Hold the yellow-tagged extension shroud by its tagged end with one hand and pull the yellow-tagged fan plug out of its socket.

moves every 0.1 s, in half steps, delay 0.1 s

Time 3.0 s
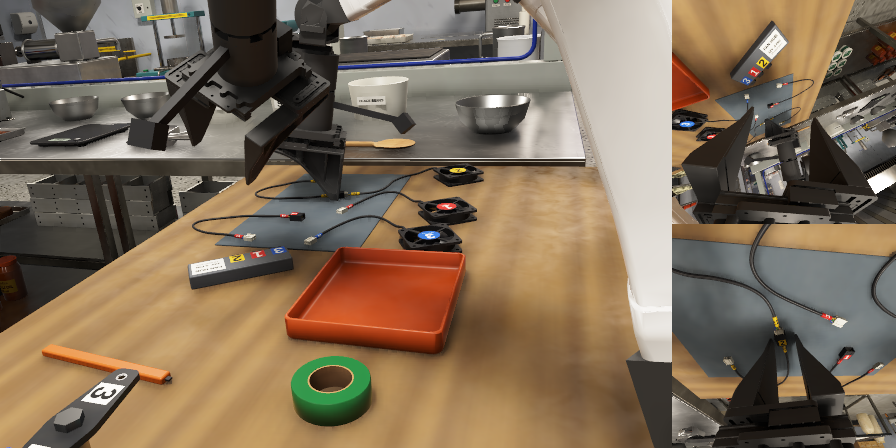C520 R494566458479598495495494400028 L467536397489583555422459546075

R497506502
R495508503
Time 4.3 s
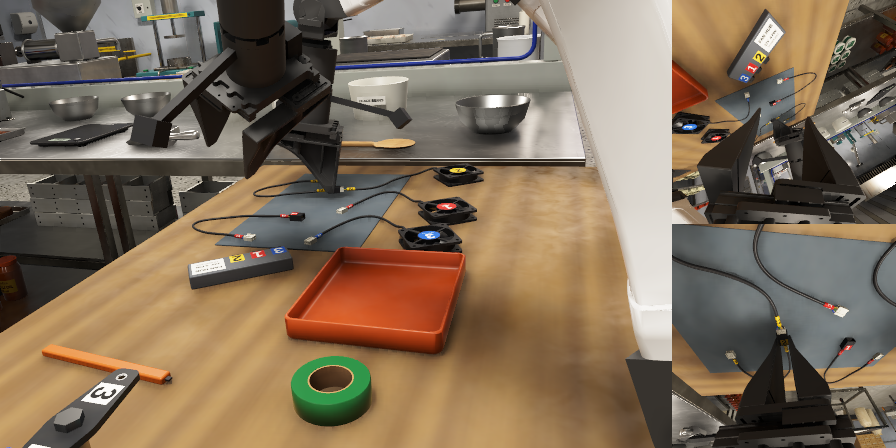C520 R492563460476597491495490401012 L470537401491582556428456554058

R514470473436502499500 L568502623513578537491
R514472468434502500500 L572504627517580539500
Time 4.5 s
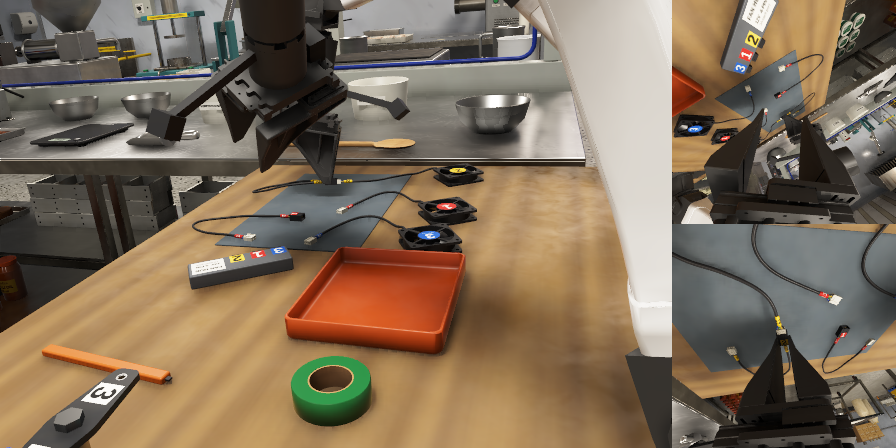C520 R492560461475595482493479402012 L475538408495581559440451563050

R512472467431502502500 L576508629518578538491
R511472468431504502500 L576516629517572536500
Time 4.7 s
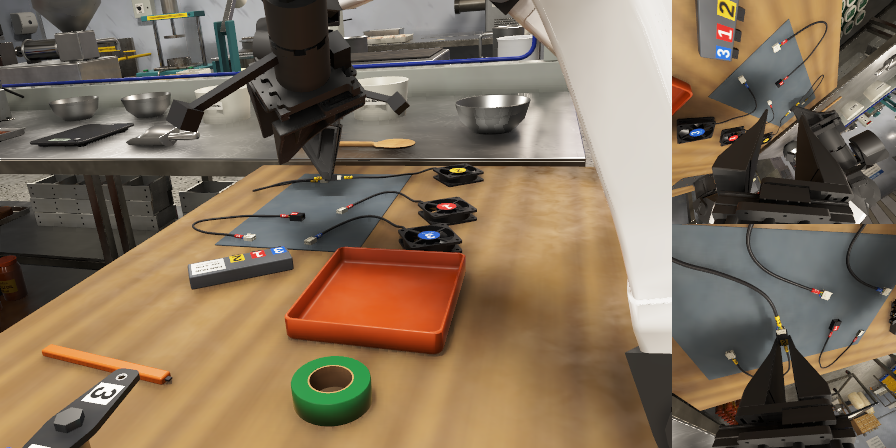C520 R492559460474592470492466406012 L481539416500580561456445572041

R507472470432504504500 L574522629518566534492
R506472471437502503500 L567532621518554529500
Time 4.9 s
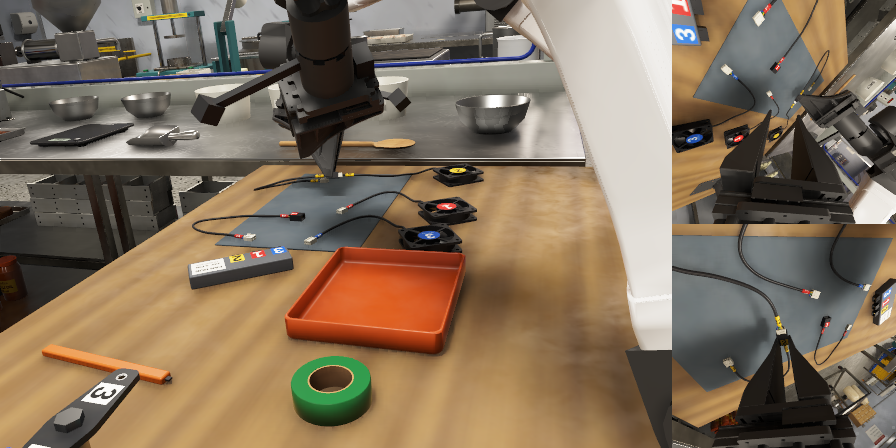C520 R492557460472586457490453412012 L487540425505578562474441576032

R504474472444502504500 L557540608515542524500
R504476476455502504500 L542542592513530518500
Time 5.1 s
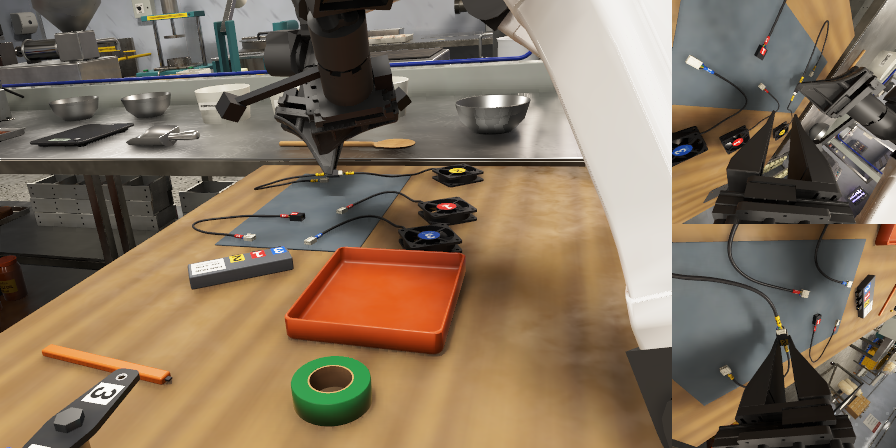C520 R492556459471579446490441420012 L492543434509577564489437577024

R505480478464500503500 L527540575510520513500
R504484484476500503500 L515532556
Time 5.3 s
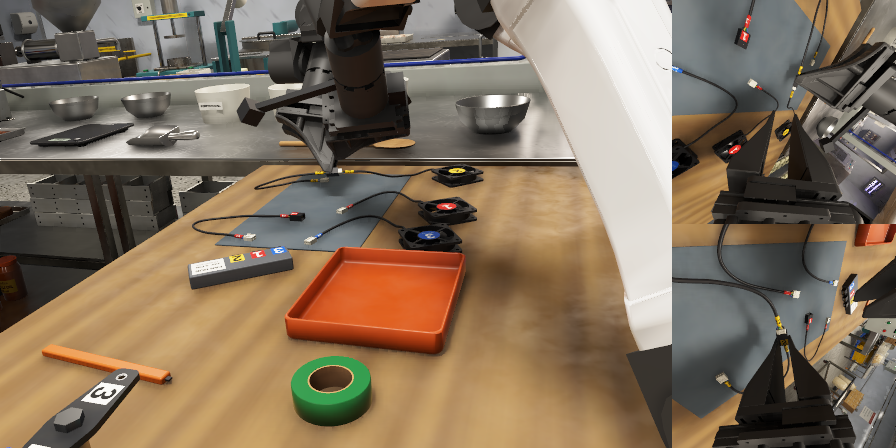C520 R492555458470572438489433427012 L497547441512576564499435576024

L507524542507508508500
L502514527
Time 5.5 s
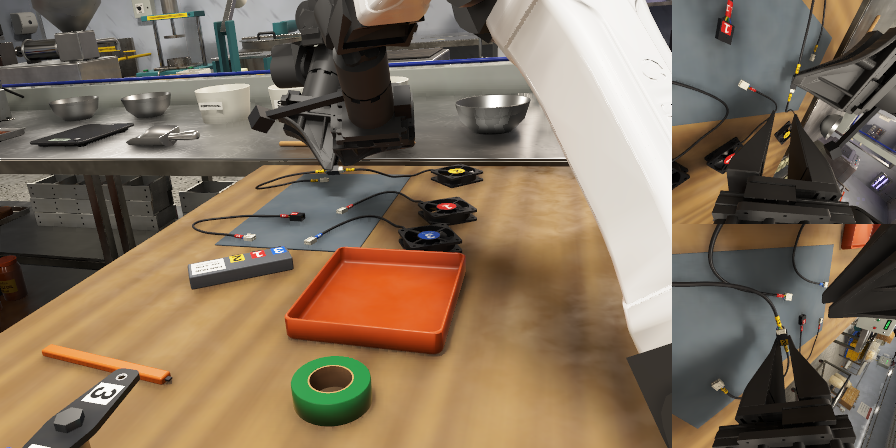C520 R493554457469568434489428431012 L499551445513575565503434575024

hold
hold
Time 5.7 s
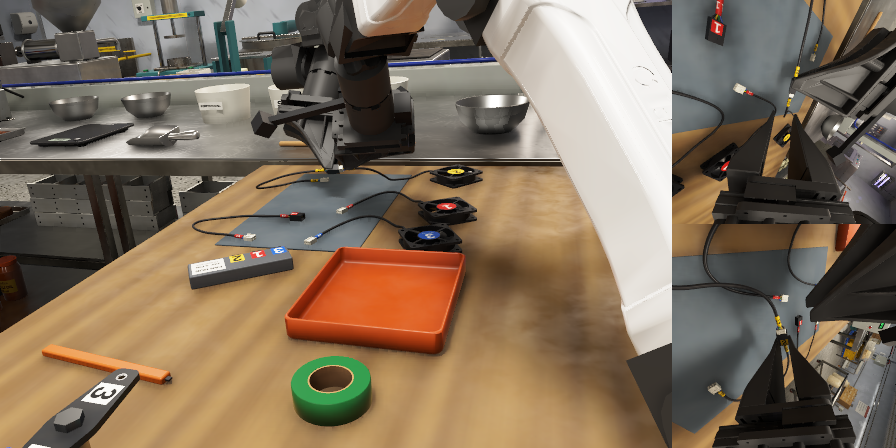C520 R493553456469566432490427433012 L499552447513575565504434575024

hold
hold
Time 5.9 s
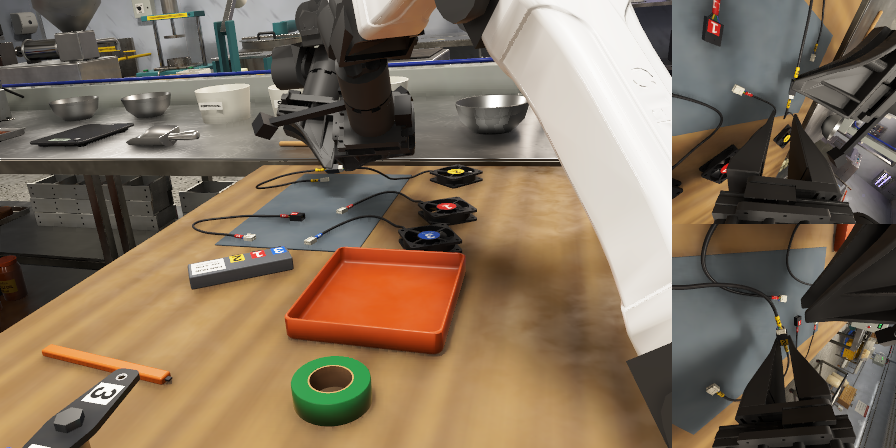C520 R493553456469566432490426433012 L499553447513574566504434575024

hold
L490510518501500502500
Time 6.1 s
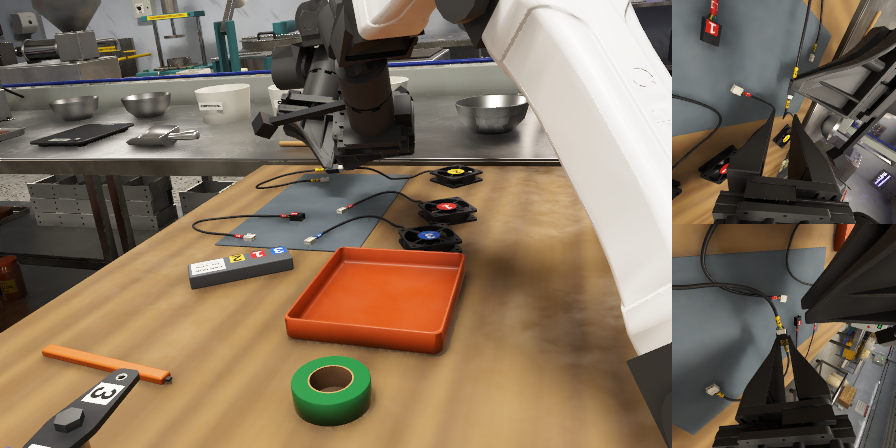C520 R493553456469566432490426433012 L499552448513574566505433574024

L483522527500500500500
L485530533
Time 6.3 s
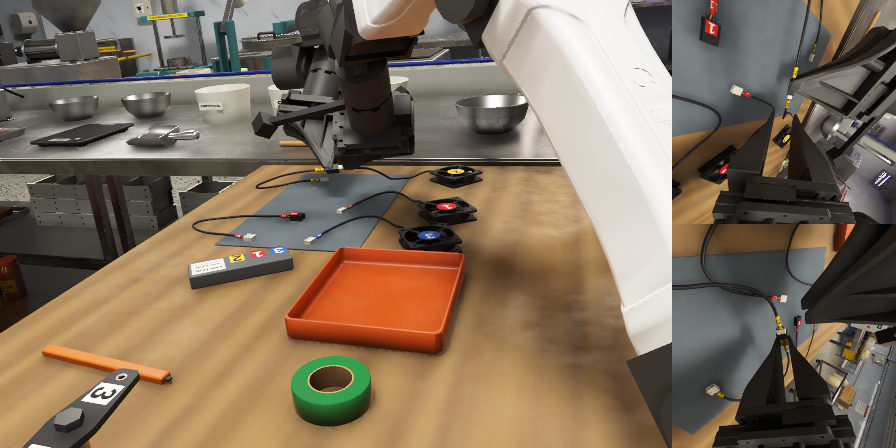C520 R493553456469566432490426433012 L499552448513574566505433574024

L493536527
L500532519495502499500
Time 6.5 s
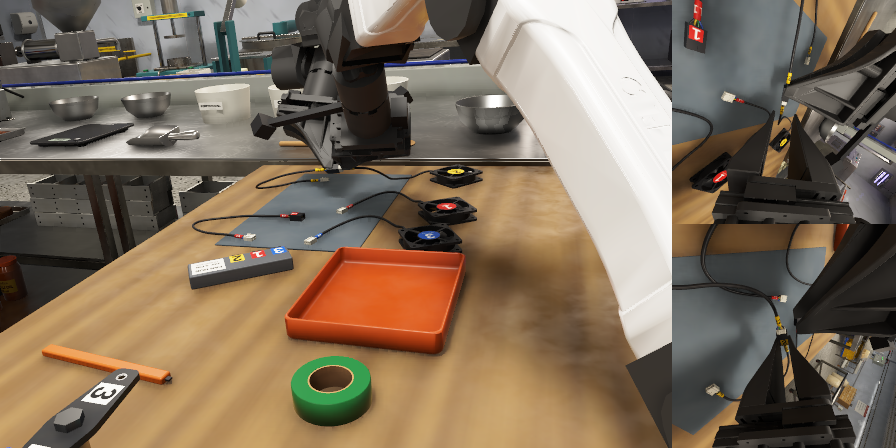C520 R493553456469566432490426433012 L497554451512573567505432573024

L503528512
L501520506495500499500
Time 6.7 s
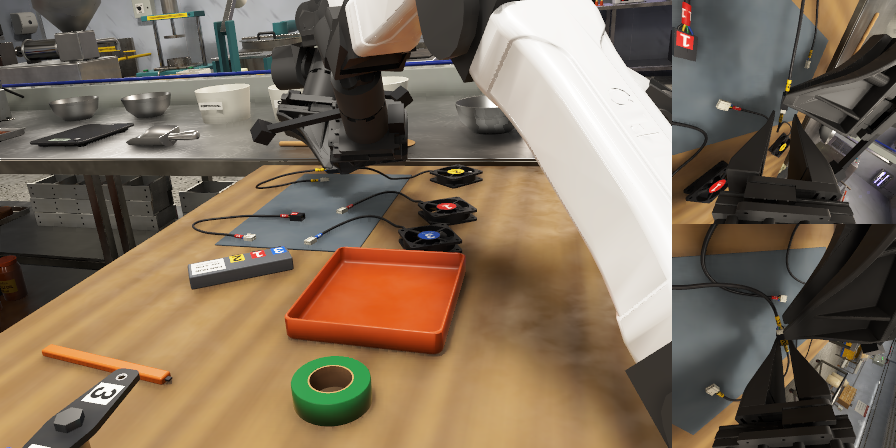C520 R493553456469566432490426433012 L497556454512573567505432573024

hold
hold
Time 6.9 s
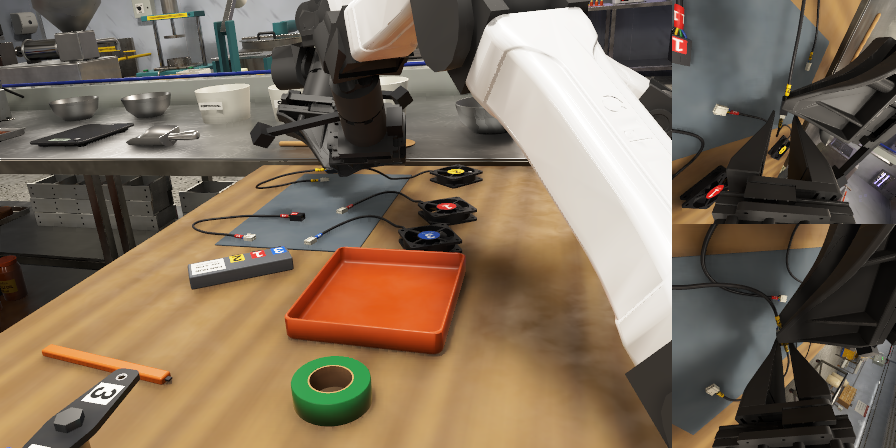C520 R493553456469566432490426433012 L497557455513573567505432574024

hold
L503508493
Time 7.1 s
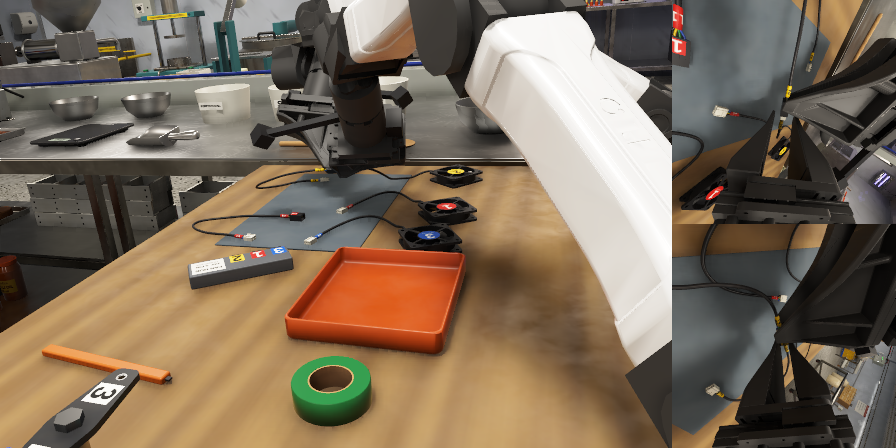C520 R493553456469566432490426433012 L497557455513574566505433574024

L503508493497500499476
L504508495
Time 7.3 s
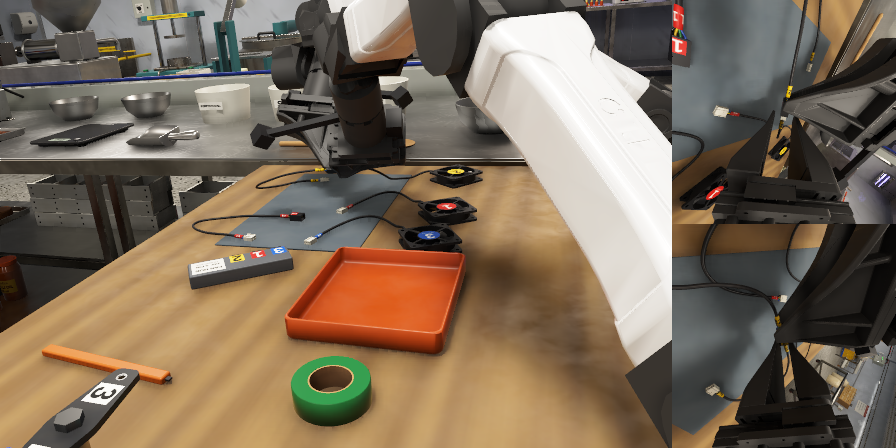C520 R493553456469566432490426433012 L497557455513574566505433574022

hold
L504506495
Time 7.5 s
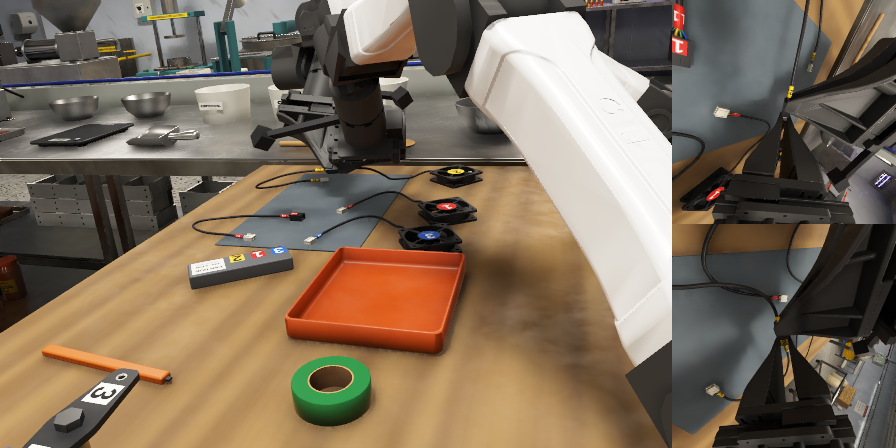C520 R493553456469566432490426433012 L497557455513574566505433574005

hold
hold
R476496503499500514500 L538516489493508488500
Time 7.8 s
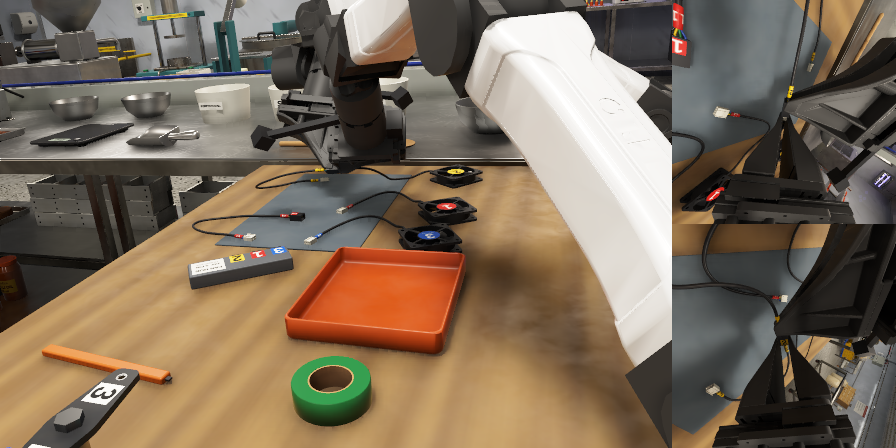C520 R493553456469566432490426433012 L497557455513574567505433574005

R454494509502500527500 L571524485488516477500
R436490513505500539500 L596530481486524469500
R421486520506500548500 L619534477482528459500
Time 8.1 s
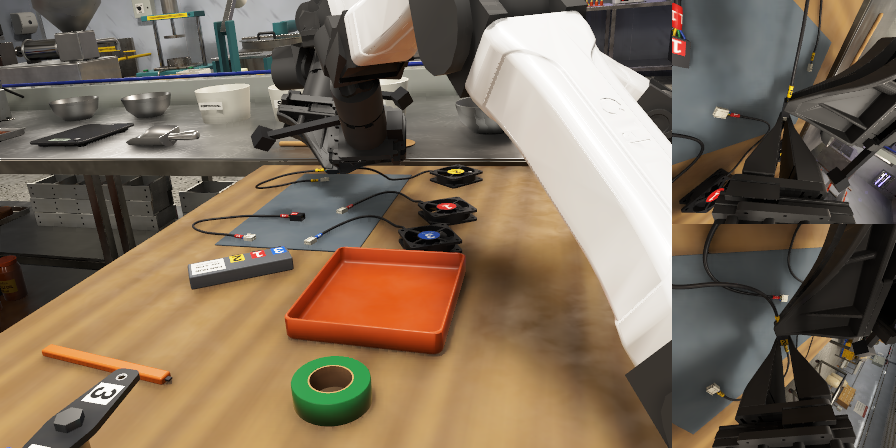C520 R492553456469566432491427433012 L498558455513574567505432574005

R411484524507500554500 L632536471480532456500
R403482526508498559500 L640538469480534451500
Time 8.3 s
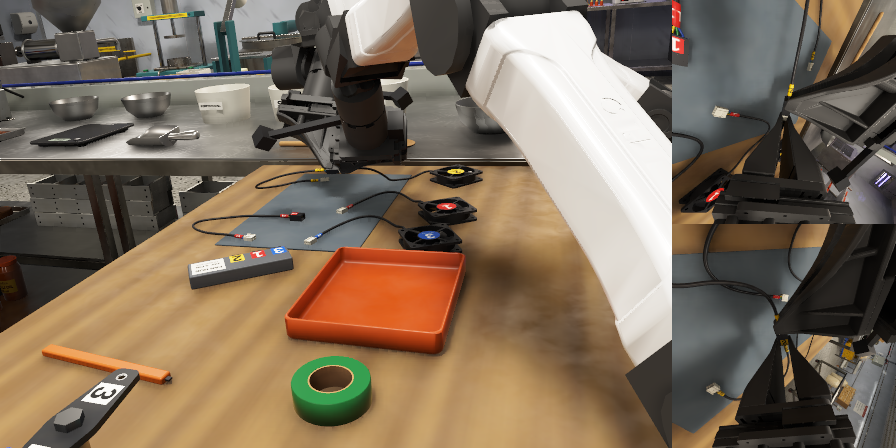C520 R492553457468566432492427432012 L499558455514574566506433574005

R423482519506498548500 L611530470482526459500
L552518478
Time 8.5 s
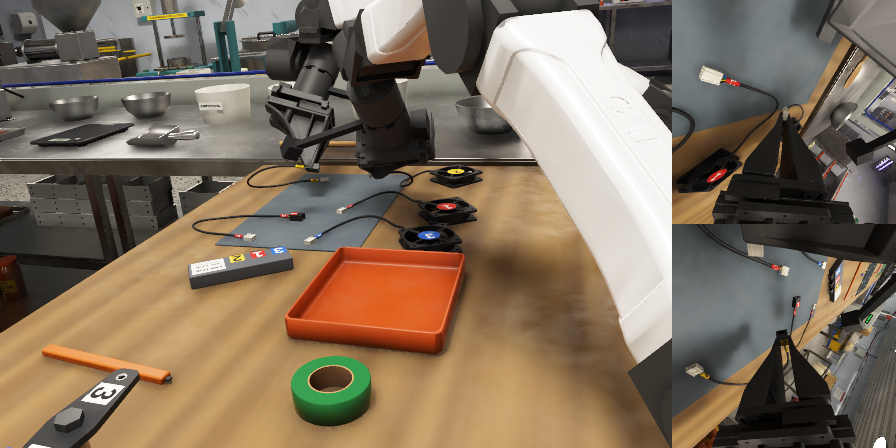C520 R484552459457562434505429430012 L512561453531574560506436577005

hold
hold
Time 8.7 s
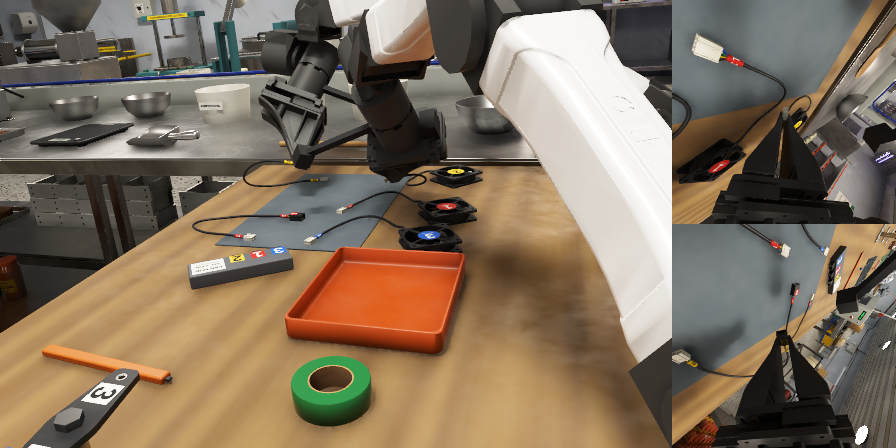C520 R481551460454560435509430430012 L515562452537574557505437578005

hold
R502510496505500497500 L499506503497496499500
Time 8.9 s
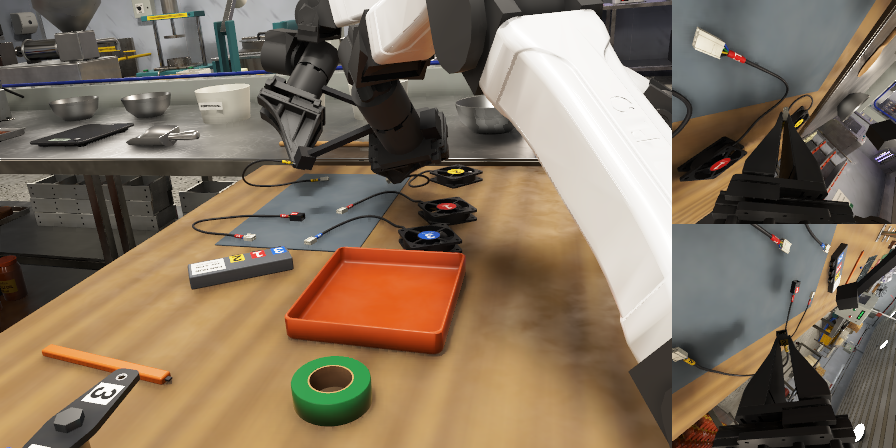C520 R480551460453559435510430429012 L516562452538573556504438578005

R511520495513500487500 L490504511500492504500
R523534495525500475500 L477504523504488514500
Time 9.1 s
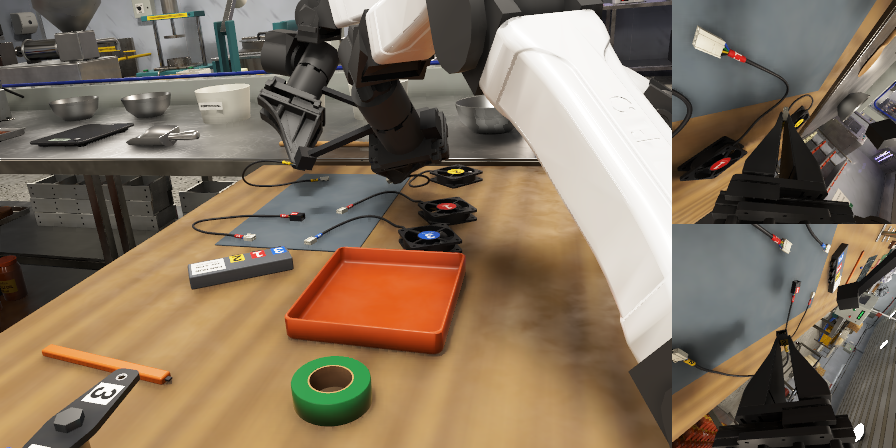C520 R481552459453559434510430430012 L516562452538573557504438578005

R533540501534500468500 L464506533506482522500
R547548504539500460500 L454508544509480527500
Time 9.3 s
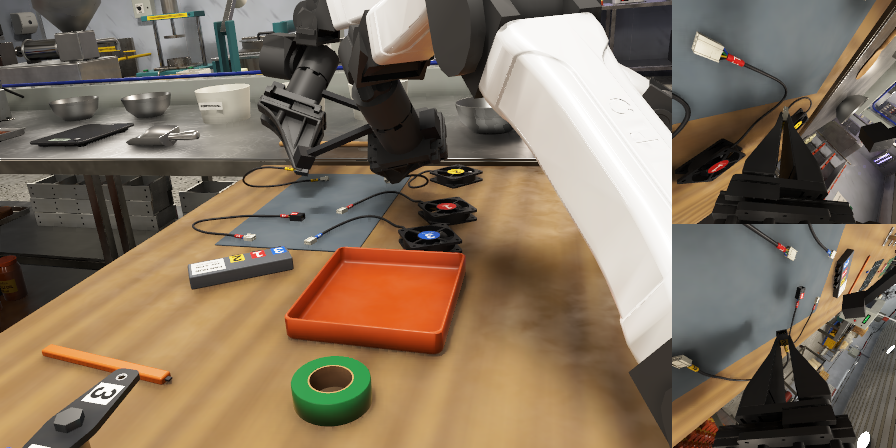C520 R481554458456564437508433426012 L515562453535574557504438578005

R554552507541500456500 L449510547513478529500
R551550511537500461500 L450518545512478528500
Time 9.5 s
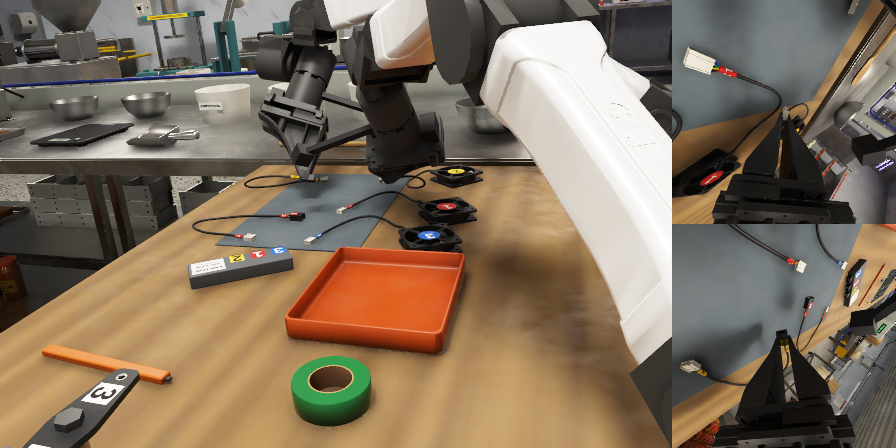C520 R484557458462573442503439421012 L513563456529575560505436577005

R542544512531500467500 L456524539513480525500
R532534514 L467524530510484520500
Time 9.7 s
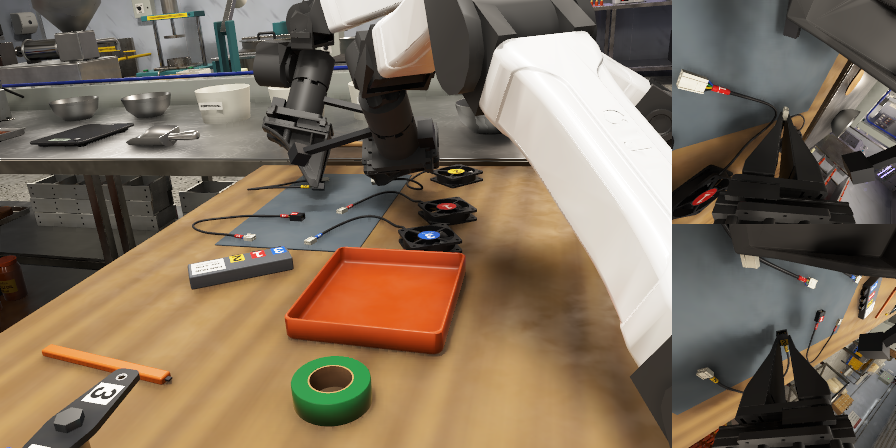C520 R487561458470580448498445416012 L510565458521575563505435576005

R519524512515502486500 L476520522
R512516509 L484514517
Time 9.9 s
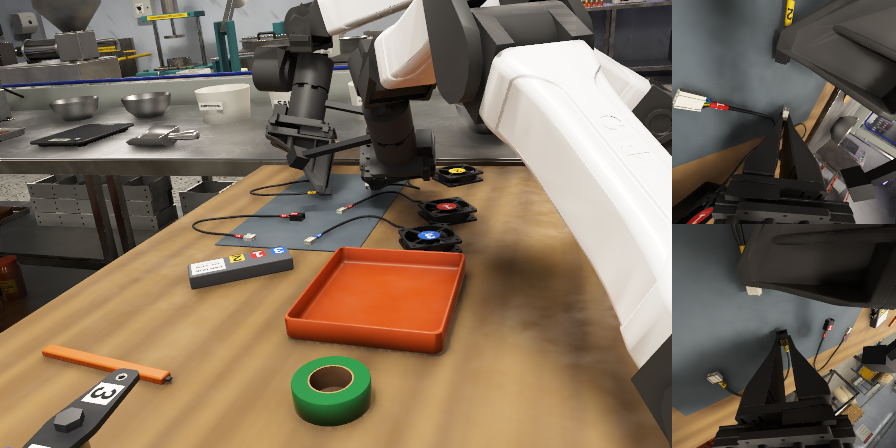C520 R489564459474584452496450414012 L508567460516575564506434575005

hold
L495504508504496502500
